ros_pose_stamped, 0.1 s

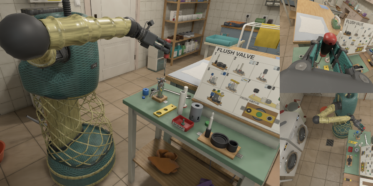R 623 57 330, 64 61 -46, 71 -71 4, 32. Camera 880 -894 587, -33 81 -48, 92 40 3
pose: {position: {x: 0.6230, y: 0.0569, z: 0.3296}, orientation: {x: -0.785, y: -0.337, z: -0.487, w: 0.181}}
gripper: {position: 0.0321}

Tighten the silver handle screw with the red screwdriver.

pose: {position: {x: 0.6097, y: 0.0605, z: 0.3212}, orientation: {x: -0.786, y: -0.321, z: -0.490, w: 0.199}}
gripper: {position: 0.0000}
